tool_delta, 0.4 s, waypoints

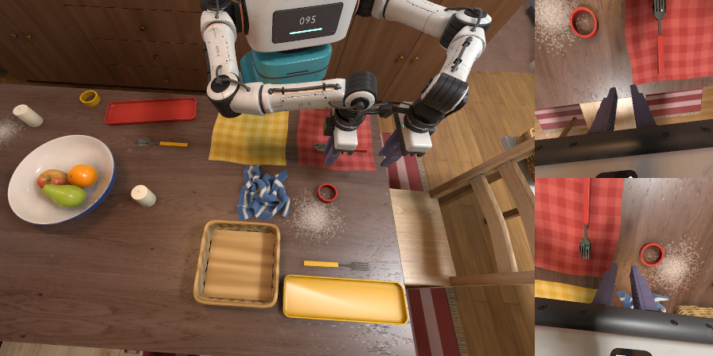R 193 632 370, 0 100 0, -6 0 -100, 25. L 355 623 361, 0 100 0, 6 0 100, 26. Base. Camera 754, 2 90 43, 100 -2 0

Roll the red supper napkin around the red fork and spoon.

R500500500500500500500 L500500500500500500500 B450500499
